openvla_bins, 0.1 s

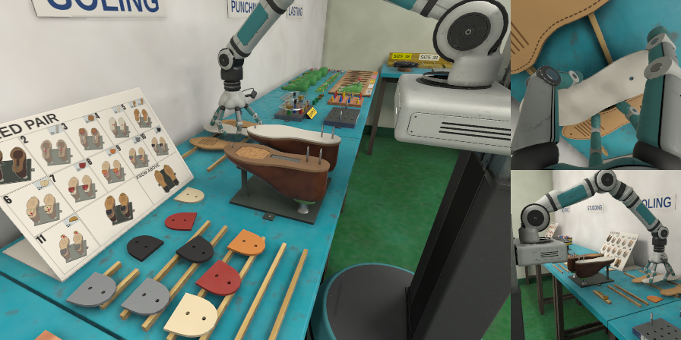R -80 -155 1053, 1 88 47, -25 46 -85, 74, tips 0 -45 146, 102 -33 138, 26 36 146, -26 36 146, -102 -33 138. Base. Camera 1209, -1 -88 -48

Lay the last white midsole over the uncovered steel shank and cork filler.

131 126 115 128 128 128 95 128 128 128 128 128 128 128 128 128 128 128 128 128 128 128 128 128 128
